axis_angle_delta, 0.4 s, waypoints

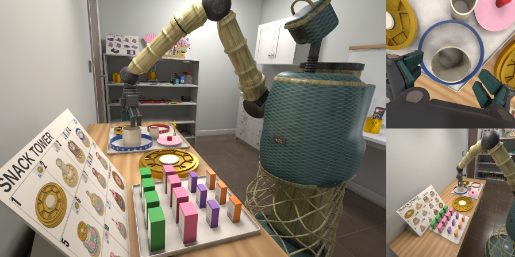R 647 -535 113, 0 0 -100, 0 100 0, 112. Camera 1007 442 400, -58 -76 -29, -80 60 5

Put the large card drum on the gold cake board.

position: 0.0 0.1 -3.8
